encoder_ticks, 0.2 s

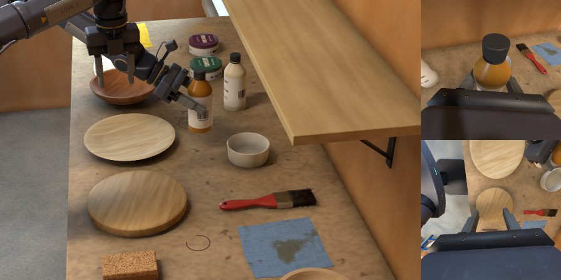R joints -30 36 3 56 -19 99 116, 497 -35 285, 0 0 -100, 99 11 0, 55. L joints -5 42 2 86 -46 -4 19, 712 104 131, 80 -33 -50, -38 -92 -1, 61. Torso joints 500. Camera 491 -1422 975, 13 84 -53, 99 -16 -1
1703,2462,2088,2681,1834,3174,3369,55,1993,2527,2065,3024,1528,2008,2268,61,500

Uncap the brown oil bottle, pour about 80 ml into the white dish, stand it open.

1688,2491,2069,2655,1842,3165,3457,55,2054,2478,2167,3130,1473,1988,2237,51,500
